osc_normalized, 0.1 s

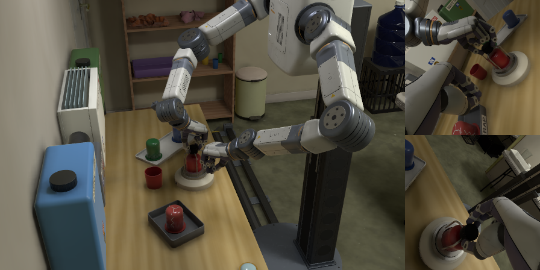R 421 14 902, -1 -1 -100, -85 -53 1, 28, tips 15 25 124, 24 67 125, 6 67 126, -10 40 66, -22 39 59. L 392 178 914, 28 -16 -95, -52 81 -29, 0, tips 15 -42 124, 23 -50 125, 6 -49 125, -9 -40 64, -21 -40 58. Base. Camera 649 1357 1754, -16 -85 -51, -98 20 -2

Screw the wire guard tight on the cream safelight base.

[-0.002, -0.001, -0.004, -0.001, -0.013, -0.180, 0.73, 0.000, 0.044, -0.005, 0.000, -0.022, 0.001, -0.006, -0.016, -0.004, 0.000, 0.000, 0.000, 0.000, 0.000, 0.000, 0.000, 0.000, 0.000, 0.000, 0.000, 0.000, 1.00, -0.001, 0.006, -0.002, 0.000, 0.000, 0.000, 0.000, 0.000, 0.000, 0.000, 0.000, -0.011, 0.000, 0.000, 0.000, 0.000, 0.000, 0.000]
